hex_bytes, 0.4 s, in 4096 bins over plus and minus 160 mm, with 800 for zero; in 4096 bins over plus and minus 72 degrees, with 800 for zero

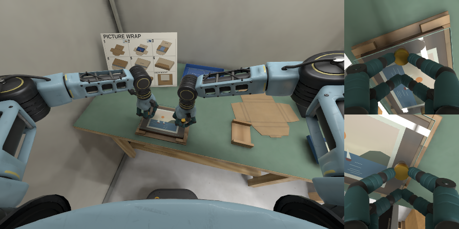R 57 515 311, 0 100 0, 99 0 15, 16, tips 18 -16 130, 19 16 131, -19 5 126, -19 -5 126. L -113 515 361, 0 100 0, 54 0 84, 16, tips 18 16 130, 19 -16 131, -19 -5 126, -19 5 126. Base. Head 0 55. Camera 581, 0 82 57, 100 0 0

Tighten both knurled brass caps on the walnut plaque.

8047FE80080C800807FD88008008007F37FD7EC80080080080080080080080080080080080AFD1800800800800800800800800800800800800800800800800800
